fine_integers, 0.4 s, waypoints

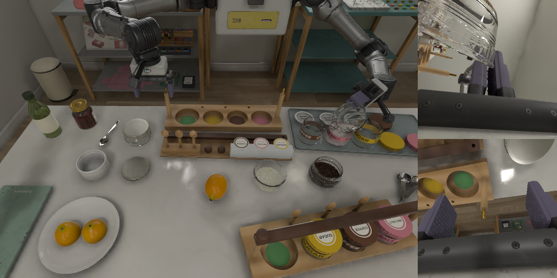R 518 -344 194, 0 0 -100, 0 -100 0, 94. L 529 280 160, 59 -80 10, 16 24 96, 6. Base. Camera 1134 -168 646, -68 -1 -74, -1 100 -1
51821,-34416,19367,31410,-4,6,9400,52870,28023,16028,13274,6465,3000,630,0,0,0

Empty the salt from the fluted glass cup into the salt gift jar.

51816,-34403,19362,31411,-4,5,9400,52560,28020,15970,13210,6089,3205,12,2,4,0
